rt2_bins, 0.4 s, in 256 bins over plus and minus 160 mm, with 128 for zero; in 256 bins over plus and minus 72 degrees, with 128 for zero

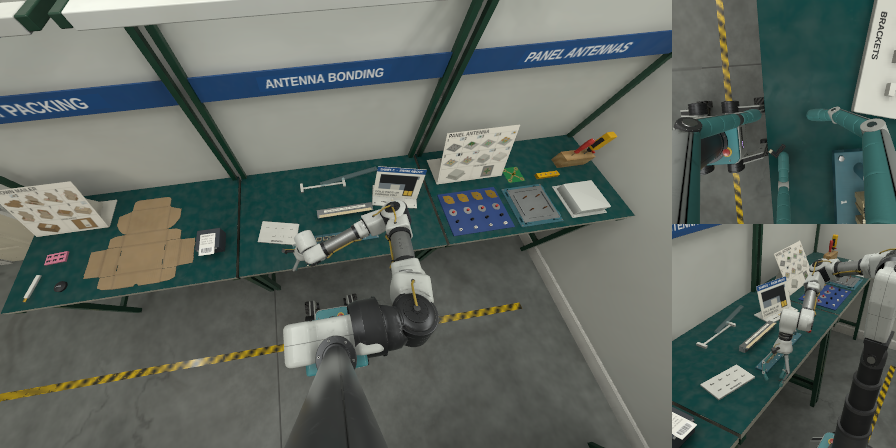R 370 123 22, 1 21 -98, 83 -54 -11, 69, tips 0 -41 199, 35 21 199, -36 20 200. Base. Camera 39 -14 1160, 41 -6 -91, -16 -99 0

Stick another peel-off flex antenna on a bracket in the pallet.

0 130 128 128 128 128 125 153 128 128 128 128 128 128 128 129 128 128 128 128
